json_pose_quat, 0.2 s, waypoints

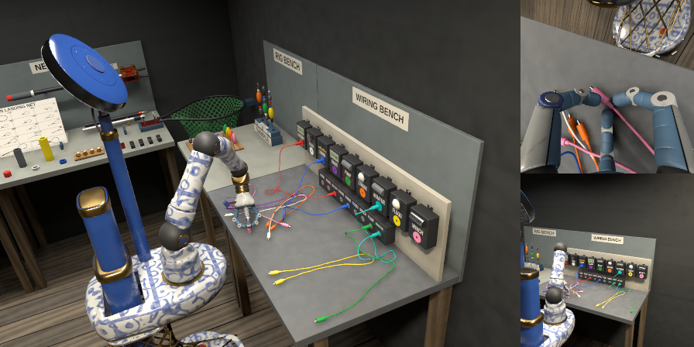R 372 139 826, -12 -51 -85, 18 83 -52, 20, tips 0 -18 133, 16 8 133, -15 9 132. Base. Camera -45 -1334 1930, 28 83 -49, 92 -37 -10
{"arm": {"position": [0.372, 0.139, 0.826], "rotation": [0.033, -0.105, -0.956, 0.270], "gripper": 0.020, "thumb": [0.000, -0.018, 0.133], "index": [0.016, 0.008, 0.133], "middle": [-0.015, 0.009, 0.132]}, "base": [0.000, 0.000, 0.000]}

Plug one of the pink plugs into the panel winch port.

{"arm": {"position": [0.372, 0.139, 0.824], "rotation": [0.033, -0.104, -0.957, 0.270], "index": [0.015, 0.009, 0.133], "middle": [-0.015, 0.009, 0.133]}}
